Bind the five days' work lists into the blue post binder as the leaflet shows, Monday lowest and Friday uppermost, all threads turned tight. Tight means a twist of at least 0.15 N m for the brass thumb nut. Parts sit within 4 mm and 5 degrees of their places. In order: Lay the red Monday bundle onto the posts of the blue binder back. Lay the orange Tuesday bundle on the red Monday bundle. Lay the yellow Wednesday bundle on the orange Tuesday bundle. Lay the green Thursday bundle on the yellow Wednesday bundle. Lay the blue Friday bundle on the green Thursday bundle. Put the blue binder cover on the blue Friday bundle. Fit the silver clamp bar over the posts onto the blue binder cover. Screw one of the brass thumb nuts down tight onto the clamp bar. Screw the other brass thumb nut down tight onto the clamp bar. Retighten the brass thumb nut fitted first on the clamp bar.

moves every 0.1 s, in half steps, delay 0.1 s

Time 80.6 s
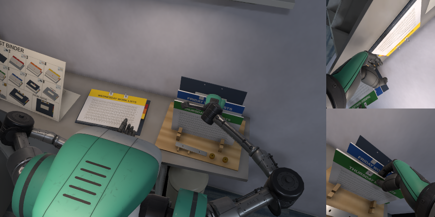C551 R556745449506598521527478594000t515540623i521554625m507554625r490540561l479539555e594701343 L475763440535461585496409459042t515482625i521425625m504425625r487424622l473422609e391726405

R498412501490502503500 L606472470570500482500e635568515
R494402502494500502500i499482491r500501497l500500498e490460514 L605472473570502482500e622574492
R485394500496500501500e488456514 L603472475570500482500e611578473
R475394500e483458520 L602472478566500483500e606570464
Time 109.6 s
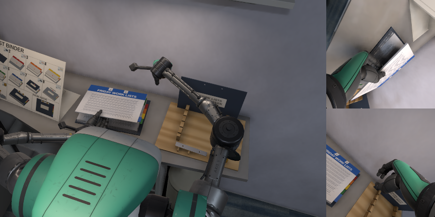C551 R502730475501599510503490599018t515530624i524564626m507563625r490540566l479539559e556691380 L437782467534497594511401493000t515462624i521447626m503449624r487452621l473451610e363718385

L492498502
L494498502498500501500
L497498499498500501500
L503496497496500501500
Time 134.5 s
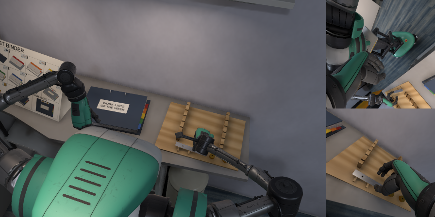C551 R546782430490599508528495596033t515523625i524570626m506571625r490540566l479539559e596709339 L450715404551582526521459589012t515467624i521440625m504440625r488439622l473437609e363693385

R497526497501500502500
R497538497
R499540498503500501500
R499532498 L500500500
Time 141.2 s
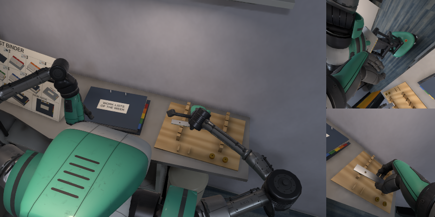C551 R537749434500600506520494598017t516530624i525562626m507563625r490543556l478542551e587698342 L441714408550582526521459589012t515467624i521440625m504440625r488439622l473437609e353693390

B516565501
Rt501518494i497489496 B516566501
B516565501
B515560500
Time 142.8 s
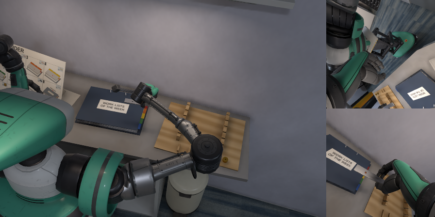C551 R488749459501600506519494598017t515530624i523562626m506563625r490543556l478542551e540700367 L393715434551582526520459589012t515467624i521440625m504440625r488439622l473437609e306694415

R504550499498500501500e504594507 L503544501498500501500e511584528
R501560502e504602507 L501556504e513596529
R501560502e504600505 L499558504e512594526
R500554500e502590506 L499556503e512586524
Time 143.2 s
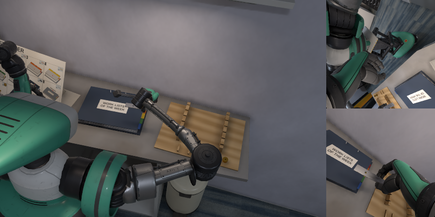C551 R489759459500600505519495598017t515530624i523562626m506563625r490543556l478542551e541719368 L393725434551582525520460589012t515467624i521440625m504440625r488439622l473437609e308712420

R499548498t502518495i499489497m499491496e502580508 L499548498e512580524
R499544498500500500500e500578508 L501546497e514580525
R500544500e500576508 L501544497e517580526
R500540500e500578508 L500540500e520582529
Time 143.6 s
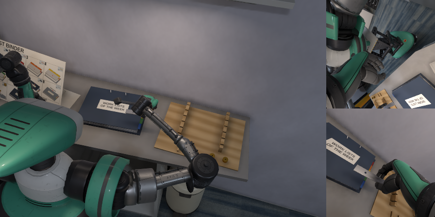C551 R489769459500600505519495598017t515530625i524561626m506562625r490543556l478542551e542735370 L393735434551582526520460589012t515467624i521440625m504440625r488439622l473437609e311728424

R498530501e499578511 L499530498e528582535
R497512499e497564509 L499516496500500500500e532568534
R499498498502500499500e495534506 Le524538522
hold
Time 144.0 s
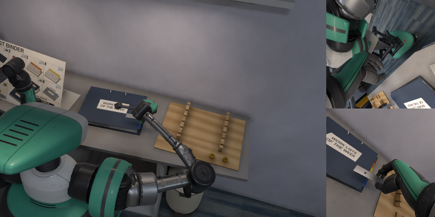C551 R489774460500600505519495598017t515530625i524561626m506562625r490543556l478542551e541747371 L393740434551582526520460589012t515467624i521440625m504440625r488439622l473437609e316742430

hold
hold
hold
R490504514
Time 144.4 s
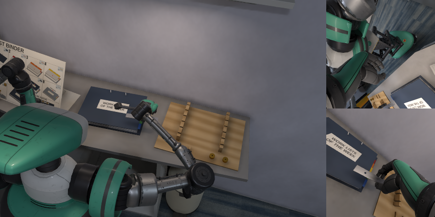C551 R489774459501600506519494598017t515530625i524561626m506562625r490543556l478542551e541747371 L393740433551582526520460589012t515467624i521440625m504440625r488439622l473437609e316742430

R480504529 L500500500
R461506554500502500500
R448510573
R434512590501502502500
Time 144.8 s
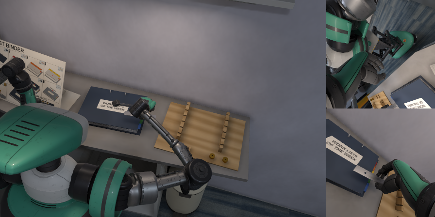C551 R484775466500600506520494598017t515530625i524561626m506562625r490543556l478542551e536751383 L393740433551582526520460589012t515467624i521440625m504440625r488439622l473437609e316741430

R431512595503504501500m500493497
R431510595e430506589
R431510593e427498582
R436510589503502501500
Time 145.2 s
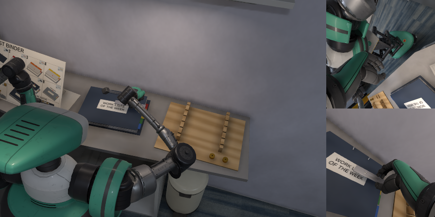C551 R470777485500600506522495597017t515530625i524561626m506562625r490543556l478542551e522753401 L393740433551582526520460589012t515467624i521440625m504440625r488439622l473437609e316742431

R440512584503504501500
R451514570
R459514557
R473512540
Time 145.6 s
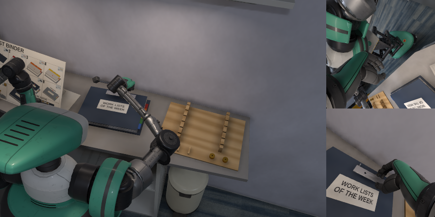C551 R460779499499600506524495597017t515530625i524561626m506562625r490543556l478542551e510753410 L393740433551582526520460589012t515467624i521440625m504440625r488439622l473437609e316742431

R481510527
R492508513
R495504506
hold
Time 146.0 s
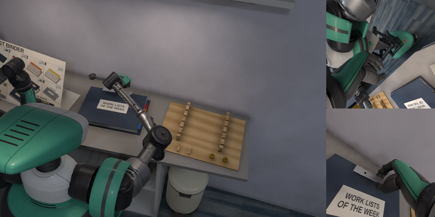C551 R455782506499600506524494597017t515530625i524561626m506562625r490543556l478542551e504752414 L393740433551582526520460589012t515467624i521440625m504440625r488439622l473437609e316742431

hold
hold
R503500501
R504500505501498502500
R504502507501498504500
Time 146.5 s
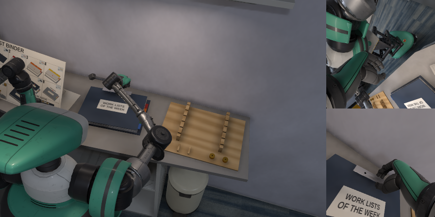C551 R456782506499600507524494597017t515530625i524561626m506562625r490543556l478542551e504753414 L393740433551582526520460589012t515467624i521440625m504440625r488439622l473437609e316742431

R504502507501498504500
R504502507501500504500
R504502507501500504500
R502502506
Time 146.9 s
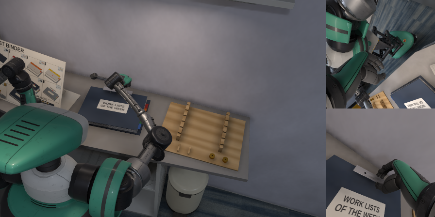C551 R456782507496600507523494597017t515530625i524561626m506562625r490543556l478542551e504753413 L393740433551582526520460589012t515467624i521440625m504440625r488439622l473437609e316742431

R501502504501498502500
R501502502
R500504500
R499504498
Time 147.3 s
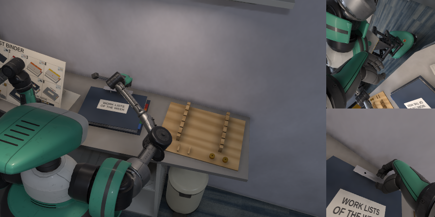C551 R456783508495600508522494597017t515530625i524561626m506562625r490543556l478542551e504753413 L393740433551582526520460589012t515467624i521440625m504440625r488439622l473437609e316742431

R499506498
hold
R500504500
R500504500
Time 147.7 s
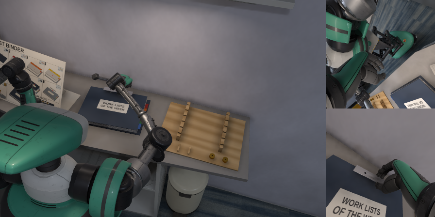C551 R456784508495600508522494597017t515530625i524561626m506562625r490543556l478542551e504754413 L393740433551582526520460589012t515467624i521440625m504440625r488439622l473437609e316742431

R500506500
R500506500
R500504500
R500504500
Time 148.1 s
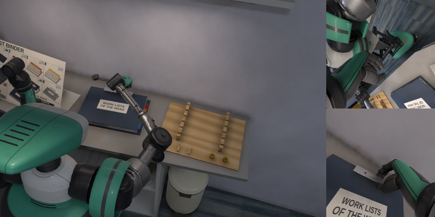C551 R456785508495600507522494597017t515530625i524561626m506562625r490543556l478542551e504754413 L393740433551582526520460589012t515467624i521440625m504440625r488439622l473437609e316742431

R500504500
R499504498
R499504498
R500504500
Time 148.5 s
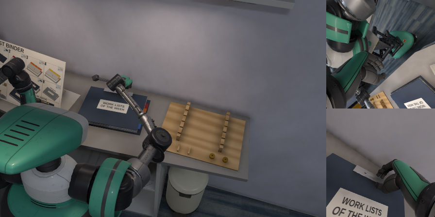C551 R456786508495600508522494597017t515530625i524561626m506562625r490543556l478542551e504755413 L393740433551582526520460589012t515467624i521440625m504440625r488439622l473437609e316742431

R500504500
R500498500
hold
hold
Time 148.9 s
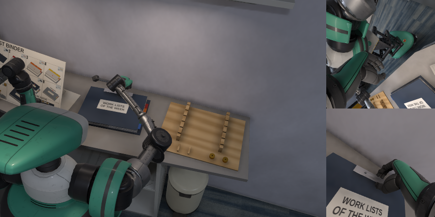C551 R456787508495600507522494597017t515530625i524561626m506562625r490543556l478542551e504755413 L393740433551582526520460589012t515467624i521440625m504440625r488439622l473437609e316742431

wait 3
R500500500t502515495i499492497m500495498
Rt501506498i500497499m500498499
Rt500499500i500501500m500501500
Rt500499500m500501500
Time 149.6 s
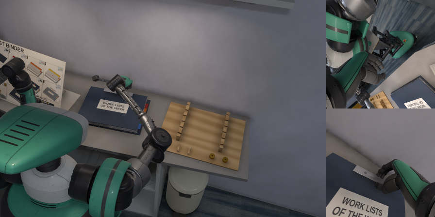C551 R456787508495600508522494597018t515529624i524562626m506563625r490543556l478542551e504755413 L393740433551582526520460589012t515467624i521440625m504440625r488439622l473437609e316742431

Rt500498500i499502500m500502500
Rt500498500i500502500m500502500
Rt500495500i500506500m500505500r500500501l500500501
Rt500493500i500508499m500506500r500498504l501498503
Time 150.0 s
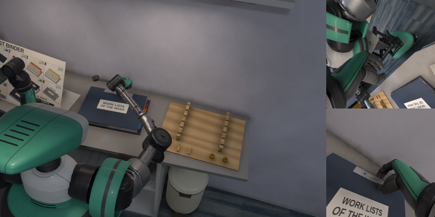C551 R456787508495600508522494597023t515527625i524564626m506565625r490543556l478542551e504755413 L393740433551582526520460589012t515467624i521440625m504440625r488439622l473437609e316742431

Rr500499503l500499503
Rt500495500i500503500r500498506l501498505
Rr500500504l500500503
R499498498t500498500r500500504l500500503
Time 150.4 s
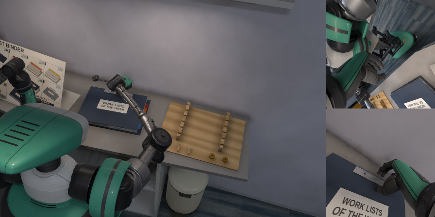C551 R456787508495600508522494597036t515520624i524572626m506571625r490541562l478540556e504755413 L393740433551582526520460589012t515467624i521440625m504440625r488439622l473437609e316742431

R499496498t500499500i500499500r500500502l500500502
R500494500t500501500r500500502
R501490502t500503500r500500502l501500501
R501488504l501500501
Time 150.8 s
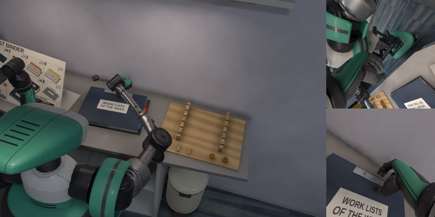C551 R456786508495600508522494597036t515520624i524571626m506571625r490541565l478540558e504755413 L393740433551582526520460589012t515467624i521440625m504440625r488439622l473437609e316742431

R502490508r500499501
R503492510
R503494510l500499501
R501494510
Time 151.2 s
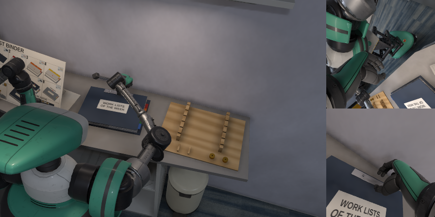C551 R457784510495600507522494597033t515522624i524571626m506571625r490540566l479539559e503753414 L393740433551582526520460589012t515467624i521440625m504440625r488439622l473437609e316742431

R501494510
hold
hold
hold
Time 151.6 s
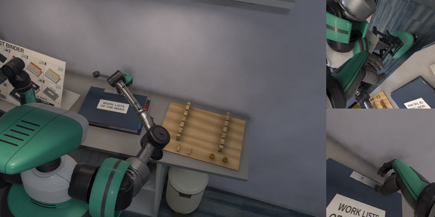C551 R457783511495600508522494597033t515522624i524571626m506571625r490540566l478539560e502753414 L393740433551582526520460589012t515467624i521440625m504440625r488439622l473437609e316742431

R502488499
R503474497
R517454486500504500500
R535444472499506498500
R566448450499510498500
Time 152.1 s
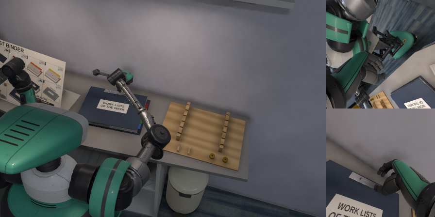C551 R459777510495600508524494597033t515522624i524571626m506571625r490540566l478539560e505751413 L393740434551582526520460589012t515467624i521440625m504440625r488439622l473437609e316742431

R590464432497512499500e579496452
R608486418497510499500e592504431
R613500414497508499500e593506416
R615506411497508499500
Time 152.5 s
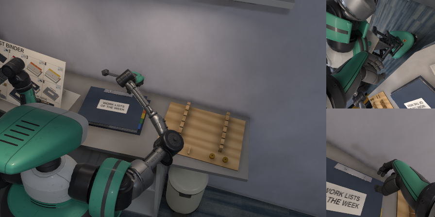C551 R477771496497600508530493595033t515522624i524571626m506571625r490540566l478539560e522751401 L393740433551582526520460589012t515467624i521440625m504440625r488439622l473437609e316742430

R615506411497510499500
R615506411496508499500
R617506411496508499500
R617506411497508499500
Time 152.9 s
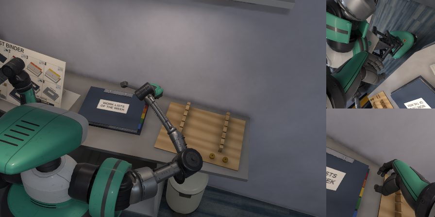C551 R497772481498600507535494593033t515522624i524571626m506571625r490540566l478539560e534751386 L393740433551582526520460589012t515467624i521440625m504440625r488439622l473437609e316742430

R617504411497510499500e551458375
R615504411497510499500e539444372
R615504411497508499500
R615504411497508499500
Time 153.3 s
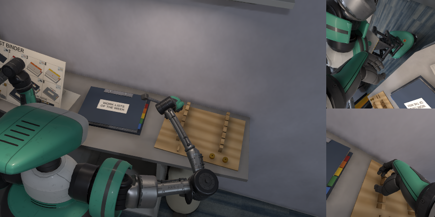C551 R520773464500600506541494591033t515522624i524571626m506571625r490540566l478539560e544744361 L393740433551582526520460589012t515467624i521440625m504440625r488439622l473437609e316742431

R615504411497508499500
R615502411499508498500
R615504411499508498500
R615502411499510498500e470430417
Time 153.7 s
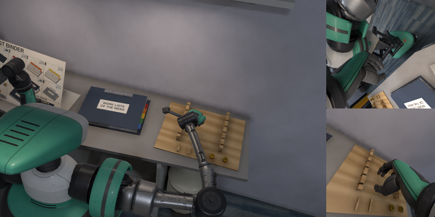C551 R546775444501600505546495589033t515522624i524571626m506571625r490540566l478539560e543723332 L393740433551582526520460589012t515467624i521440625m504440625r488439622l473437609e316742430

R613504414500510500500
R608504418500508500500
R603508421497508499500
R584510434
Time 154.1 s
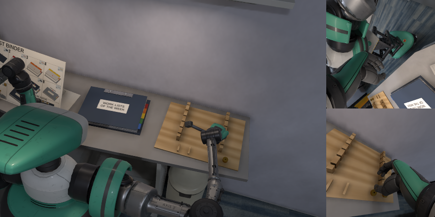C551 R568776427502600505551495586033t515522624i524571626m506571625r490540566l478539560e538713321 L393740433551582526520460589012t515467624i521440625m504440625r488439622l473437609e316742430

R565514448
R544514465
R531514478
R515510489
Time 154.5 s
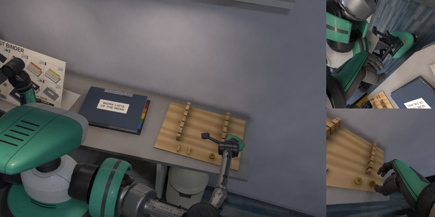C551 R580778418502600504552495585033t515522624i524571626m506571625r490540566l478539560e536712318 L393740433551582526520460589012t515467624i521440625m504440625r488439622l473437609e316742430

hold
hold
R500500500
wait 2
R498510501
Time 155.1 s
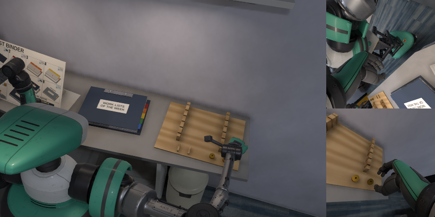C551 R582780417503600504552495585033t515522624i524571626m506571625r490540566l478539560e536712318 L393740433551582526520460589012t515467624i521440625m504440625r488439622l473437609e316742430

R494522502
R493538504
R495544506502500499500
R497542505
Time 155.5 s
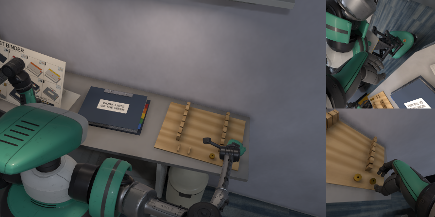C551 R581786418503600504552495585033t515522624i524571626m506571625r490540566l478539560e537713320 L393740433551582526520460589012t515467624i521440625m504440625r488439622l473437609e316742430

R496534501
R498522501
R500514500
hold
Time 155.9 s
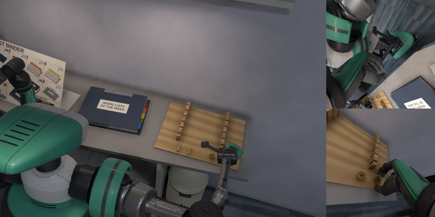C551 R581791418503600505552494585033t515522624i524571626m506571625r490540566l478539560e538714321 L393740433551582526520460589012t515467624i521440625m504440625r488439622l473437609e316742430

R500502500
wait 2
R500500500
R500502500
R500506500497502499500
R500508500
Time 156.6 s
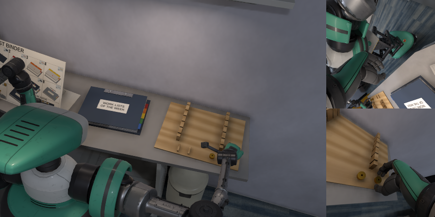C551 R581792418503600505552494585033t515522624i524571626m506571625r490540566l478539560e538714321 L393740433551582526520460589012t515467624i521440625m504440625r488439622l473437609e316742430

R500506500500500500500
R502506499
R502506499
R500506500
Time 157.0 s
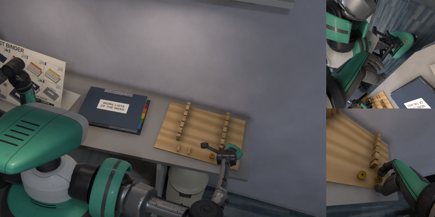C551 R581793418503600504553495585033t515522624i524571626m506571625r490540566l478539560e538715322 L393740433551582526520460589012t515467624i521440625m504440625r488439622l473437609e316742430

R500500500t500501500
hold
hold
hold
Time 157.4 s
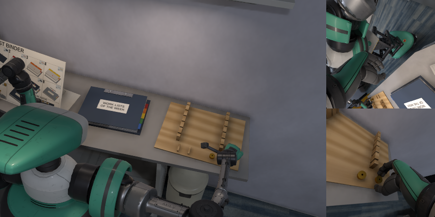C551 R581793418503600504553495585033t515523624i524571626m506571625r490540566l478539560e538715322 L393740433551582526520460589012t515467624i521440625m504440625r488439622l473437609e316742430

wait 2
R499496498
R499494498
R500494500
hold
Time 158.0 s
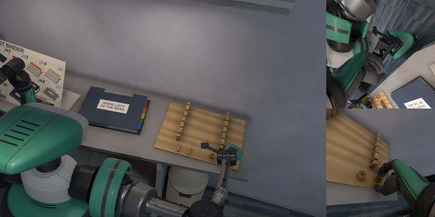C551 R581793418503600504553495585033t515523624i524571626m506571625r490540566l478539560e538714322 L393740433551582526520460589012t515467624i521440625m504440625r488439622l473437609e316742430

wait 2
Rt500505500i500494500m500496501
hold
Rt500505500i500493500m500495500
Rt500505500i500493500m500494500
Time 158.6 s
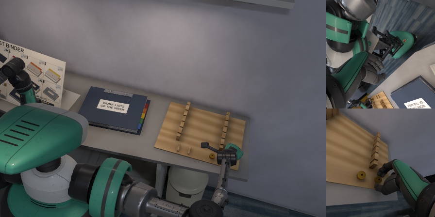C551 R581793418503600504553495585024t515527624i524565626m506567626r490540566l478539560e538714322 L393740433551582526520460589012t515467624i521440625m504440625r488439622l473437609e316742430

Ri500493500m500494500
Rt500499500i500498499m500494500
Rm500494500
Rt501509498i499494498m500497498l501500499
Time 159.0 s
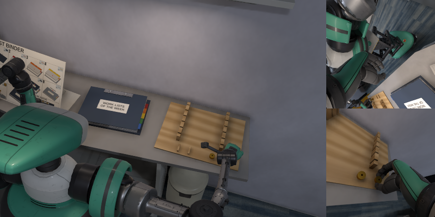C551 R581793418503600504553495585019t515527625i524562626m506561626r490540566l478539560e538714322 L393740433551582526520460589012t515467624i521440625m504440625r488439622l473437609e316742430

Rt501516496i499492498m500497497r500500497l501500497
Rt501517495i499492498m500497497
Rt501515496i498492498m499495498r500500497l501500497
R500498500t502513497i498491498r500500497l501501497
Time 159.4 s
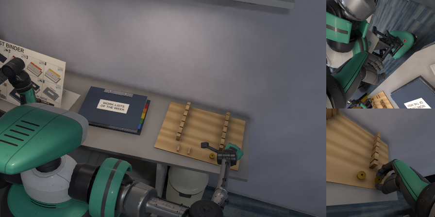C551 R581793418503600504553495585016t514530624i525561626m507561625r490540564l479539557e538714322 L393740433551582526520460589012t515467624i521440625m504440625r488439622l473437609e316742430

hold
Rt503513497m500495498r500500497l500500498
Rr500501497l500500498
R500498500
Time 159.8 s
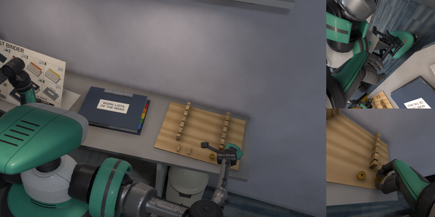C551 R581793418503600504553495585016t514530624i525561626m506560625r490540560l479539554e538714322 L393740433551582526520460589012t515467624i521440625m504440625r488439622l473437609e316742430

R500488500
R498474501r500501498l500501498
R489450506500494500500
R477432514500488500500
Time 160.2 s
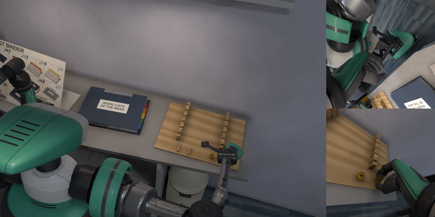C551 R581789418503600504553495585016t514530625i525561626m506560625r490541557l479540552e537713320 L393740433551582526520460589012t515467624i521440625m504440625r488439622l473437609e316742430

R452428534500476500500t503514496i497490497r500501499l500501499
R426440551500470500500t503513496
R402462569500468500500r499501499
R390482577498470501500r499501499
